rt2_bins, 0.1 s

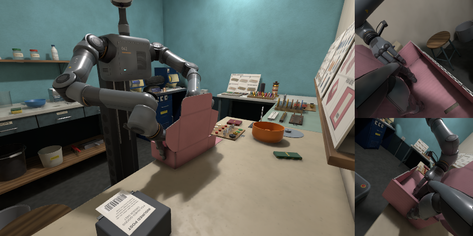R 552 -217 865, 0 13 -99, -2 99 13, 17, tips 17 32 127, 25 67 127, 6 64 128, -14 61 121. L 564 -78 839, 6 -2 -100, 12 99 -1, 50, tips 17 -12 123, 26 -78 124, 6 -80 125, -16 -80 121. Base. Camera 962 -664 1204, -59 75 -30, 79 62 -1

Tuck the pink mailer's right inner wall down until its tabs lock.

0 128 128 128 129 128 124 248 128 128 128 128 128 128 128 128 128 128 128 128 128 128 128 128 128 128 122 127 127 129 128 127 128 128 128 128 128 128 128 128 128 128
